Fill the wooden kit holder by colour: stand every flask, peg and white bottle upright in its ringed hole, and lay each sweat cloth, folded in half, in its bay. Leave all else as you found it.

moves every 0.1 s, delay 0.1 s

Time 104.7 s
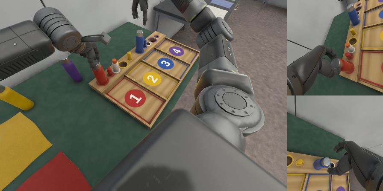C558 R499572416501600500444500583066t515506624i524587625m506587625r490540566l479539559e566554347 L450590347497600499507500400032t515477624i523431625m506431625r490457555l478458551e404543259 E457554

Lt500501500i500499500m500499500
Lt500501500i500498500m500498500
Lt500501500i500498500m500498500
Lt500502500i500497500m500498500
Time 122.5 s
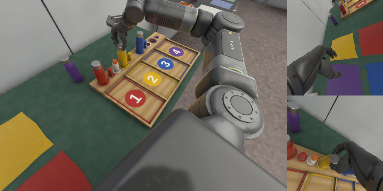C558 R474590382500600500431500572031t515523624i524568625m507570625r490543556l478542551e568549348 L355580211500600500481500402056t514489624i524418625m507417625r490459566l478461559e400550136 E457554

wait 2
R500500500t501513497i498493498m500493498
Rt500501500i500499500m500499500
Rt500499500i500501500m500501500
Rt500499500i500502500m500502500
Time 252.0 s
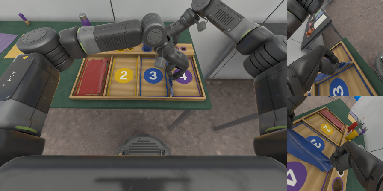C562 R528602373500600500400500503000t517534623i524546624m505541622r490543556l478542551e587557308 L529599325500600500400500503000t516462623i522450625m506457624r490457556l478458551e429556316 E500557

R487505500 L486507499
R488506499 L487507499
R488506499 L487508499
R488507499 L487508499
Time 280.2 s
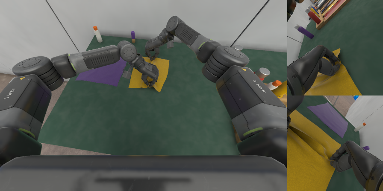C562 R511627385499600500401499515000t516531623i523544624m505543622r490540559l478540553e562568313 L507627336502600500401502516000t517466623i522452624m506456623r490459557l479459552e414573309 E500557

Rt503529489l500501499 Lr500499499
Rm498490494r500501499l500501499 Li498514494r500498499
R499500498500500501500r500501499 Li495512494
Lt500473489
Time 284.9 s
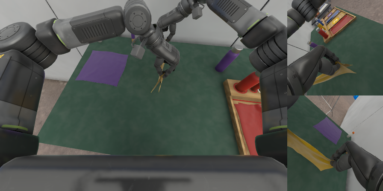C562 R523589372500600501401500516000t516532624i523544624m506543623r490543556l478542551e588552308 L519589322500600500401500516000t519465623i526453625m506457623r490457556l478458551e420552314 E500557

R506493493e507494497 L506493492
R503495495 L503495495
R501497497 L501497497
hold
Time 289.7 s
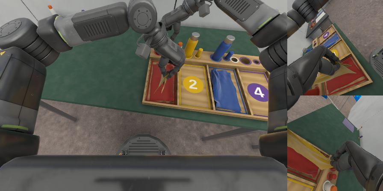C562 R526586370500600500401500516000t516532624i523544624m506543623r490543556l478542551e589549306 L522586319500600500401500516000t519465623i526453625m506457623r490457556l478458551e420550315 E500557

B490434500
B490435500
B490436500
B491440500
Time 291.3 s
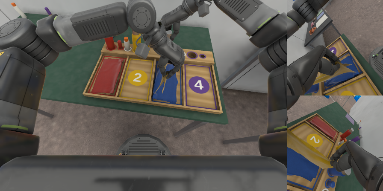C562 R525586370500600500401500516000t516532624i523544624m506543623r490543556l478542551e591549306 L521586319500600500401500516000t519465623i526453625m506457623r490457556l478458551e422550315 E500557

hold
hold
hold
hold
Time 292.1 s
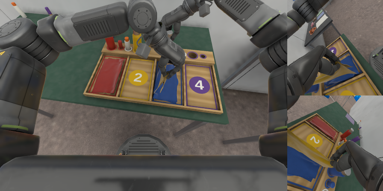C562 R526586370500600500401500516000t516532624i523544624m506543623r490543556l478542551e592550305 L522586319500600500401500516000t519465623i526453625m506457623r490457556l478458551e423550315 E500557

hold
hold
hold
hold
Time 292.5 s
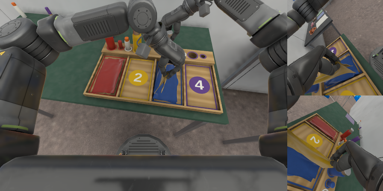C562 R526586370500600500401500516000t516532624i523544624m506543623r490543556l478542551e592550305 L522586319500600500401500516000t519465623i526453625m506457623r490457556l478458551e423550315 E500557

hold
hold
hold
hold
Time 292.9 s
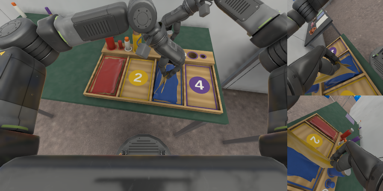C562 R526586370500600500401500516000t516532624i523544624m506543623r490543556l478542551e592550305 L522586319500600500401500516000t519465623i526453625m506457623r490457556l478458551e423550315 E500557

hold
hold
hold
hold
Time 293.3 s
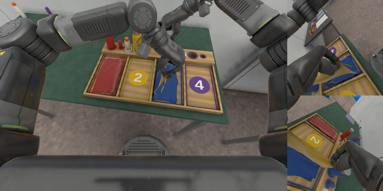C562 R526586370500600500401500516000t516532624i523544624m506543623r490543556l478542551e592550305 L522586319500600500401500516000t519465623i526453625m506457623r490457556l478458551e423550315 E500557

hold
hold
R499500498 L499500498
R499502498 L499502498
R499506497 L499506497
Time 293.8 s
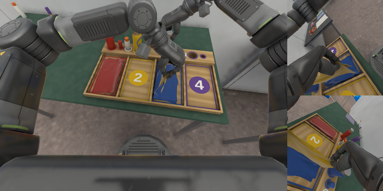C562 R526587369500600500401500516000t516532624i523544624m506543623r490543556l478542551e592550305 L522587319500600500401500516000t519465623i526453625m506457623r490457556l478458551e423550315 E500557

R499509496 L498509496
R498511495 L498511495
R498512495 L498513494
R498513494 L498513494
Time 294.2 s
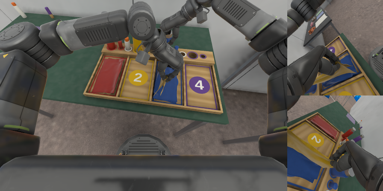C562 R526592368500600500401500516000t516532624i523544624m506543623r490543556l478542551e594552304 L522592317500600500401500516000t519465623i526453625m506457623r490457556l478458551e422553315 E500557

R497513494 L497513494
R495511496 L495512495
R492510497 L492511497
R488508499 L488508499
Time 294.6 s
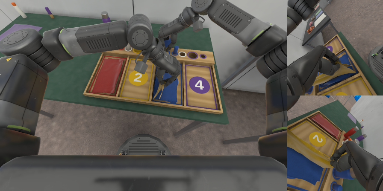C562 R524597367500600500401500517000t516532624i523544624m506543623r490543556l478542551e594555304 L520597316500600500401500516000t519465623i526453625m506457623r490457556l478458551e420555314 E500557

R486506500 L485505500
R485504501 L485504501
R485503501 L485503501
R485503501 L485503501
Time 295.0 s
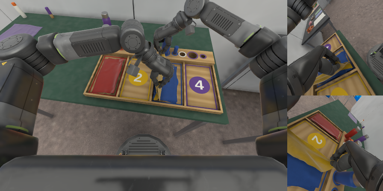C562 R519599367500600500401500516000t516532624i523544624m506543623r490543556l478542551e592556306 L515600317500600500401500516000t519465623i526453625m506457623r490457556l478458551e416557313 E500557

R485504501e489498506 L485504501e486501495
R486504501e489498505 L486505501e487501495
R486504502 L486505501e487503494
R486505502 L486505501e488504494
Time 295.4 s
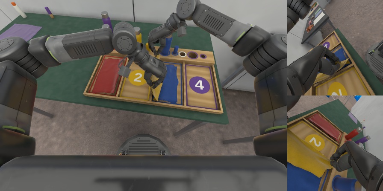C562 R513602368500600500401500516000t516532624i523544624m506543623r490543556l478542551e587556308 L509602318500600500401500516000t519465623i526453625m506457623r490457556l478458551e410558310 E500557

R486506501 L487506501e488504494
R487506501 L487506501
R487506501 L487506501
R488507501 L487507501
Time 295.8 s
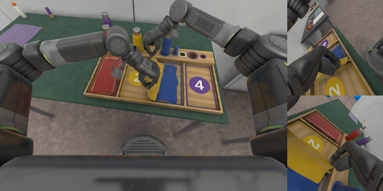C562 R507605369500600500401500516000t516532624i523544624m506543623r490543556l478542551e583558310 L503605319500600500401500516000t519465623i526453625m506457623r490457556l478458551e405560308 E500557

R487506501 L487507501
R488506501 L487507501
R487507501 L488507500
R487507501 L487507501
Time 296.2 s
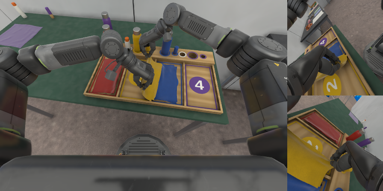C562 R502608370500600500401500516000t516532624i523544624m506543623r490543556l478542551e578559311 L498608319500600500401500516000t519465623i526453625m506457623r490457556l478458551e401562305 E500557

R488507501 L487507501
R488507501 L487507501
R488507501 L488507501
R487507501 L488507501
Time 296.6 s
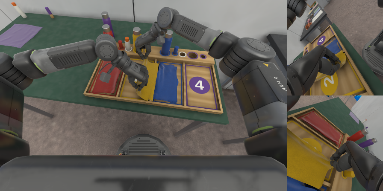C562 R496611371500600500401500516000t516532624i523544624m506543623r490543556l478542551e573561312 L492612320500600500401500516000t519465623i526453625m506457623r490457556l478458551e397564302 E500557

R488507501 L488507501
R488507501 L488507501
R488507501 L488507501
R488507501 L488507501
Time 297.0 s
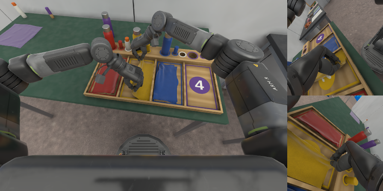C562 R491615372500600500401500516000t516532624i523544624m506543623r490543556l478542551e568563313 L487615321500600500401500517000t519465623i526453625m506457623r490457556l478458551e393566299 E500557

R488507501 L487507501
R488506501 L487507501e491500493
R488506501 L488507501e492499494
R490506501 L490506501
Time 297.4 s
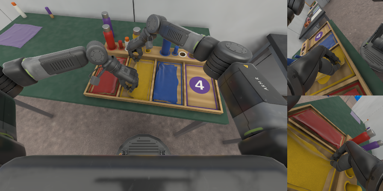C562 R486618373500600500401500516000t516532624i523544624m506543623r490543556l478542551e562565314 L482618322500600500401500516000t519465623i526453625m506457623r490457556l478458551e389566296 E500557

R491505500 L491505500
R494503500 L494503500
R497501500 L497501499
R499500500 L499500499
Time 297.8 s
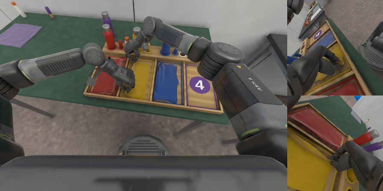C562 R482620373500600500401500516000t516532624i523544624m506543623r490543556l478542551e558566314 L478620323500600500401500517000t519465623i526453625m506457623r490457556l478458551e387567294 E500557

hold
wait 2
R500498499t502526490i496491495m498492495r500499501l500500501 L500499499t500476490i494510495m498508494r500500501
Rt500516495i500502500m500503499r500497503 Lt498488496i496501499m500497499r500501502l501502503
R499497499t499502500i501514502m501516502r500497508l501499504 L499498499t497501500i498488501m501484501r500502505l501502506
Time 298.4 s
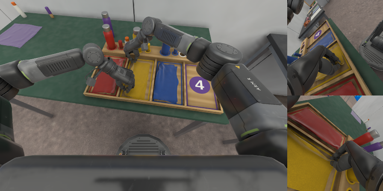C562 R482621373500600500401500516000t516532624i524544624m506543623r490543556l478542551e557566314 L478621323500600500401500517000t519465623i526453625m506457623r490457556l478458551e387567294 E500557

Rt498497501i499519502m501519502r500499505l501498505 L499497499t496507502i499484502m501481502r500503508l501502507
R499497499t498493501i499518501m499519502r500500504 L499497500t496509502i499484500m499481502
R499498499t499494501i499510500m499509501r500500502 L499498500i499491499m499490501r500501505l500501504
R499498499t500498500i499503499m499503500l500500502 L499498500t500502500i500498499m499497500l500500502
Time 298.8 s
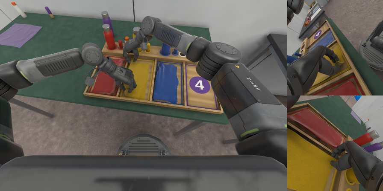C562 R481620373500600500401500516016t515531624i524562626m507562625r490541562l479540556e556566314 L477620323500600500401500516016t515469624i524438626m507438625r490460563l479460558e386566293 E500557

R499497499i500499500m500499500r500500502 L499497499i500501500m500501500l500500501
R497496499r500500502l500500502 L498496499
R496495500r500500502e493494501 L496496500
R494495500 L494495500
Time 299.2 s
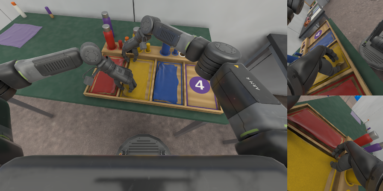C562 R480619373500600500401500516021t515529624i524565625m506565625r490540565l478540558e555565314 L476619323500600500401500516020t515471624i524435625m506435625r490460566l479461560e386566293 E500557

R493494500l500499501 L493494501
R492493500 L493493501
R493490501 L493491501
R494487500l501500500 L494487500
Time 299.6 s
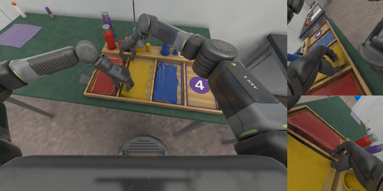C562 R477618374500600500401500516020t515529624i524564626m506565625r490540566l478539559e552563314 L473618324500600500401500516020t515471624i523436625m506436625r490460566l479461560e384565291 E500557

R495483499 L495484499
R498479499 L497480499
R500476499 L500476499
R504472499 L503471500
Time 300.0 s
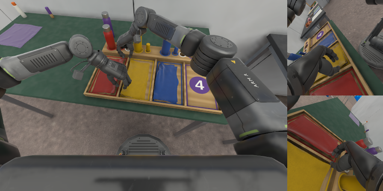C562 R474611374500600500401500516020t515529624i524564626m506565625r490540566l479539559e550560315 L471611324500600500401500516020t515471624i523436625m506436625r490460566l479461560e382563290 E500557

R507467498 L507467500e503485506
R513464496 L512464501e507483510
R517462495 L516463502e510484513
R520463495 L518464502e514486515
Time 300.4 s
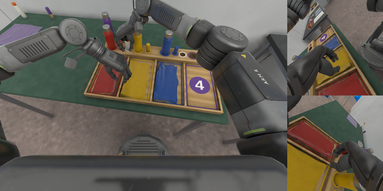C562 R477599374500600500401500516020t515529624i524564626m506565625r490540566l479539559e554554316 L473599324500600500401500516020t515471624i523436625m506436625r490460566l479461560e384557293 E500557

R521466495 L519466502e515486515
R520470494 L519470502e515486514
R518476494e514486499 L517476502
R513482496 L513482502
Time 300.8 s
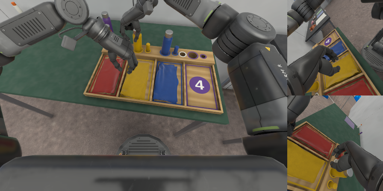C562 R486583372500600500401500516020t515529624i524564626m506565625r490540566l479539559e564545315 L481583326500600500401500516020t515471624i523436625m506436625r490460566l479461560e391549300 E500557

R509488498 L508488501
R504495498 L504495499
hold
L501499499
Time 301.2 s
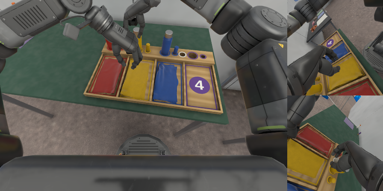C562 R489580371500600500401500516020t515529624i524564626m506565625r490540566l479539559e565544315 L484580326500600500401500516020t515471624i523436625m506436625r490460566l479461560e393548301 E500557

hold
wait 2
B501501500
B502504501
B504509502
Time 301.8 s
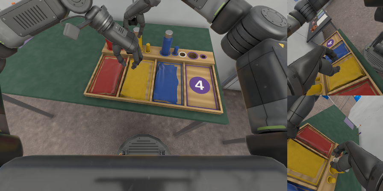C562 R489579371500600500401500516020t515529624i524564626m506565625r490540566l479539559e565544315 L484579326500600500401500516020t515471624i523436625m506436625r490460566l479461560e393548301 E500557

B507514503
B510518503
B512523504
B514527505
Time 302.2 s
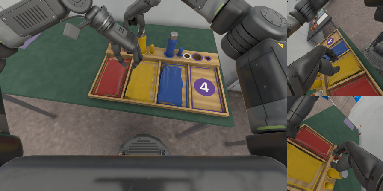C562 R489579372500600500401500516020t515529624i524564626m506565625r490540566l479539559e566544314 L484580327500600500401500516020t515471624i523436625m506436625r490460566l479461560e394548301 E500557

R500499498 B516532507
B518536507
B520540508
B523543509
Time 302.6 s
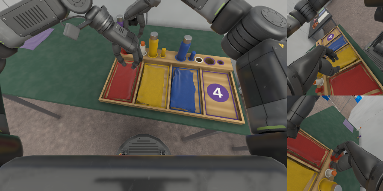C562 R489579371500600500401500516020t515529624i524564626m506565625r490540566l479539559e567544314 L484580327500600500401500516020t515471624i523436625m506436625r490460566l479461560e395548301 E500557

B524546509
B526550510
B527553510
B529556511
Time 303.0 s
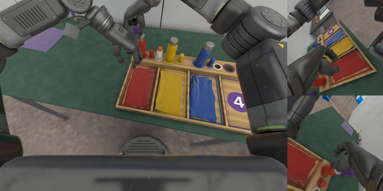C562 R489580371500600500401500516020t515529624i524564626m506565625r490540566l479539559e568544313 L484580327500600500401500516020t515471624i523436625m506436625r490460566l479461560e396548300 E500557

B530558512
B531561512
B532563512
B533565513
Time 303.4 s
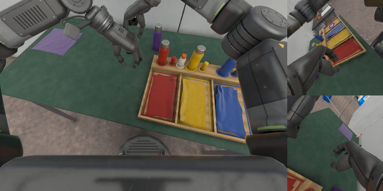C562 R489580371500600500401500516020t515529624i524564626m506565625r490540566l479539559e569544312 L484580326500600500401500516020t515471624i523436625m506436625r490460566l479461560e396548300 E500557

B533565513
B534567513
B534567513
B534567513
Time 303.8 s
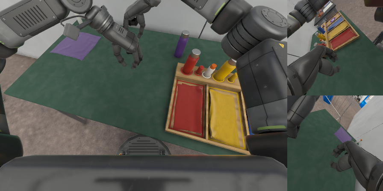C562 R489580371500600500401500516020t515529624i524564626m506565625r490540566l479539559e569544312 L484580326500600500401500516020t515471624i523436625m506436625r490460566l479461560e397548300 E500557

B533566513
B533565513
B533565513
B533565513
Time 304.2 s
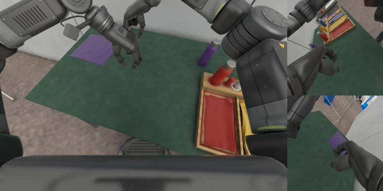C562 R489579371500600500401500516020t515529624i524564626m506565625r490540566l479539559e570544312 L484580326500600500401500516020t515471624i523436625m506436625r490460566l479461560e397548300 E500557

B532562512
B531561512
B530560512
B529557512
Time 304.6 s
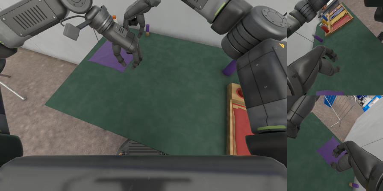C562 R489580371500600500401500516020t515529624i524564626m506565625r490540566l479539559e565544314 L484580326500600500401500516020t515471624i523436625m506436625r490460566l479461560e393548301 E500557

B527553511
B526551510
B525548509
B523544509
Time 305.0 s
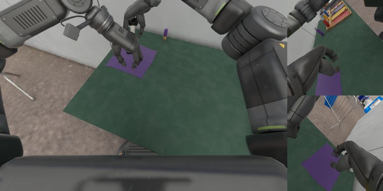C562 R489580371500600500401500516020t515529624i524564626m506565625r490540566l479539559e569544313 L484580326500600500401500516020t515471624i523436625m506436625r490460566l479461560e396548300 E500557

B521540508
B519537507
B517533506
B514528506
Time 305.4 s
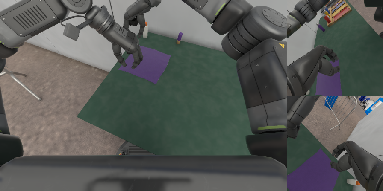C562 R489580371500600500401500516020t515529624i524564626m506565625r490540566l479539559e568544313 L484580326500600500401500516020t515471624i523436625m506436625r490460566l479461560e396548300 E500557

B512524505
B510519504
B508514502
B505510502
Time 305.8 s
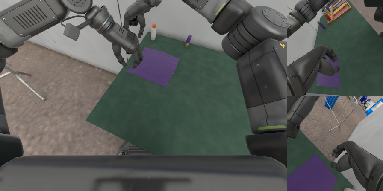C562 R489580371500600500401500516020t515529624i524564626m506565625r490540566l479539559e567544314 L484580326500600500401500516020t515471624i523436625m506436625r490460566l479461560e395548301 E500557

B503506501
hold
hold
hold
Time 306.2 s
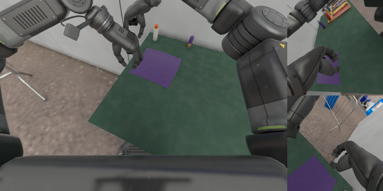C562 R489580371500600500401500516020t515529624i524564626m506565625r490540566l479539559e566544314 L484580326500600500401500516020t515471624i523436625m506436625r490460566l479461560e393548301 E500557

R503501500t500494500i500506500m500506500 L502501500t500506500i500494500m500494500
R504503502500501500500t500488500i500512500m500511500 L503503502500501500500t500512500i500488500m500488500
R509506504500502500500t500484500i500516500m500516500 L506507505500502500500t500516500i500484500m500484500
R513510506500503500500t500483500i500517500m500517500 L508510507500503500500t500517500i500483500m500483500
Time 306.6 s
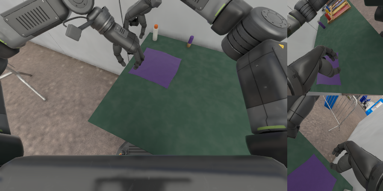C562 R490581372500600500402500517036t515522624i524572626m506572625r490540566l479539559e566545315 L485581327500600500402500517036t515478624i523428625m506428625r490460566l479461560e394548302 E500557

R518514509500504500500 L512515509500504500500m500489500
R521517511500505501500m500506500 L514518511500505500500
R523518513500506501500 L515519513500506500500
R523519513500506500500 L515519513501506500500
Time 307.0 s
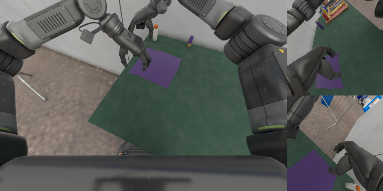C562 R498587376499600500403499524063t515508624i524586626m506586625r490540566l479539559e570548314 L490588332500600499403500524063t515492624i524414625m506414625r490460566l479461560e399552305 E500557

R523519512501505500500 L515519513501506499500
R522519511501505500500 L515519513500505499500
R522518512500506500500 L515520513500505500500
R522519513500506500500 L515520513501506500500e522507509
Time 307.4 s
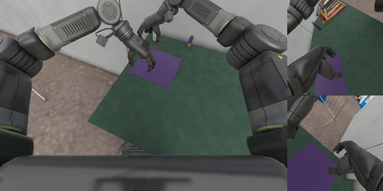C562 R507596382499600500405499531064t515507624i524586626m506586625r490540566l479539559e574553313 L496596338501600499405501532064t515493624i524414625m506414625r490460566l479461560e407557309 E500557

R522519513500505500500e503506498 L514519513501506500500
R522518512500505500500 L514518513501505500500
R522517512501506500500 L514519512500505499500
R522519512501506500500 L513521512500506499500
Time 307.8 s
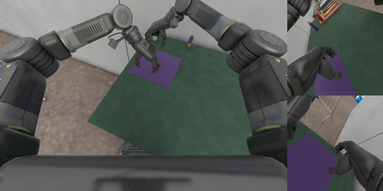C562 R516604387499600500408499539064t515507624i524586626m506586625r490540566l479539559e575556312 L502605343501600499408501539064t515493624i524414625m506414625r490460566l479461560e416560312 E500557

R521520512500505500500 L512521512501506500500
R519522510500505501500 L511522510501505500500
R515524508501504500500 L509524507500503500500
R512526506501503500500 L506525505500502500500
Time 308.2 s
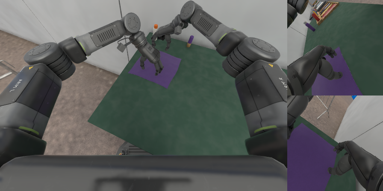C562 R526615393498600500411498546064t515507624i524586626m506586625r490540566l479539559e575562311 L508616348501600499412502547064t515493624i524414625m506414625r490460566l479461560e428567314 E500557

R507524503 L503522503
R503520501 L501518501501500500500
R500512499 L500511500
R500506499 L500506499
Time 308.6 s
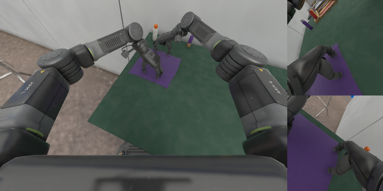C562 R528624394498600501412498547064t515507624i524586626m506586625r490540566l479539559e572567311 L509624350501600499412501548064t515493624i524414625m506414625r490460566l479461560e432571313 E500557

R500502499
R499500498
R499499498 L499499499
hold
